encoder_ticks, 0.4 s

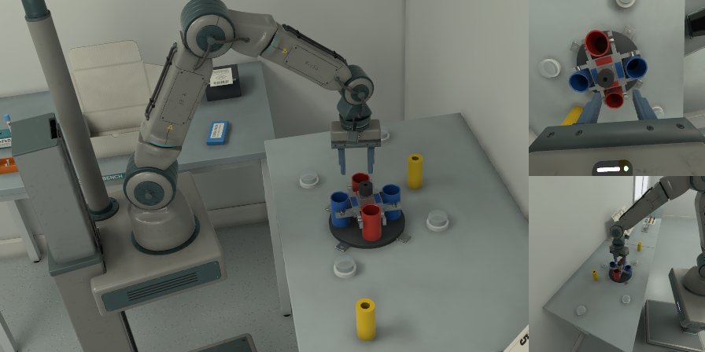R joints 15 23 9 108 -5 50 -72, 525 -61 1001, 0 0 -100, -93 37 0, 52. Torso joints 535. Base. Camera 30 -1281 1976, 17 78 -60, 95 -30 -11
2218,2304,2153,3278,1996,2617,1231,52,535,0,0,2048

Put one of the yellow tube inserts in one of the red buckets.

2115,2471,2098,3020,2017,2703,1522,55,535,0,0,2048
